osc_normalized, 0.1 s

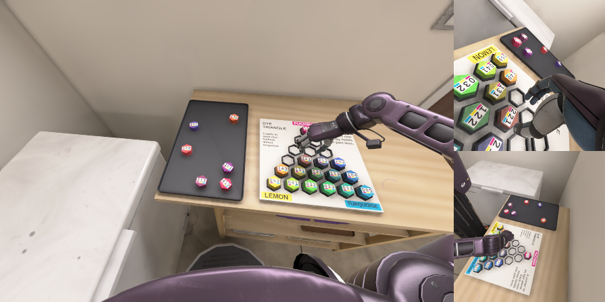R 423 -306 931, 0 0 -100, 22 98 0, 41, tips 13 13 105, 20 66 105, 5 66 106, -8 34 56, -18 32 50. Base. Camera 122 -9 1387, 57 -4 -82, -8 -100 0

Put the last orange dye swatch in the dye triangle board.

[0.058, 0.057, -0.002, 0.001, 0.001, -0.078, -0.01, 0.000, 0.000, 0.000, 0.000, 0.000, 0.000, 0.000, 0.000, 0.000, 0.000, 0.000, 0.000, 0.000, 0.000, 0.000, 0.000, 0.000, 0.000]
